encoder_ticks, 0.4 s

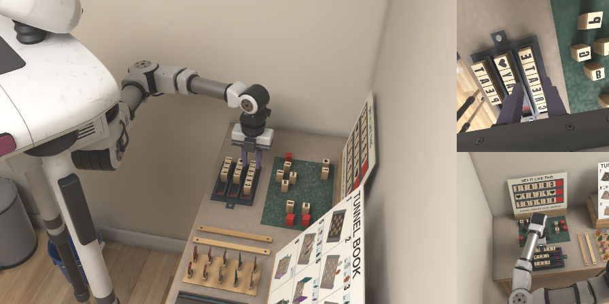R joints -47 86 85 121 91 96 71, 645 -95 71, 0 0 -100, 59 -81 0, 29. Torso joints 621. Base. Camera -41 -838 966, 48 59 -65, 78 -63 0
1515,3022,3020,3421,3087,3143,2850,29,621,0,0,2048

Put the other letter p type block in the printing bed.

1650,3035,3019,3189,3103,3131,3018,29,620,0,0,2048
